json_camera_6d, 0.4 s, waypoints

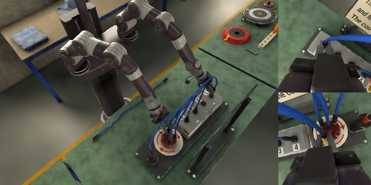R 155 202 986, 47 83 31, -78 55 -29, 22. L 439 -15 1078, 66 61 44, -37 77 -51, 14. Base. Camera 1066, -9 -58 -81
{"right": {"position": [0.155, 0.202, 0.986], "rotation": [0.412, 0.103, -0.905, -0.783, 0.548, -0.294], "gripper": 0.022}, "left": {"position": [0.439, -0.015, 1.078], "rotation": [0.652, -0.178, -0.738, -0.372, 0.773, -0.514], "gripper": 0.014}, "base": [0.000, 0.000, 0.000]}

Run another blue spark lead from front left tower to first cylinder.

{"right": {"position": [0.154, 0.200, 0.985], "rotation": [0.410, 0.093, -0.907, -0.784, 0.544, -0.299], "gripper": 0.022}, "left": {"position": [0.438, -0.015, 1.077], "rotation": [0.652, -0.178, -0.737, -0.372, 0.773, -0.515], "gripper": 0.000}, "base": [0.000, 0.000, 0.000]}
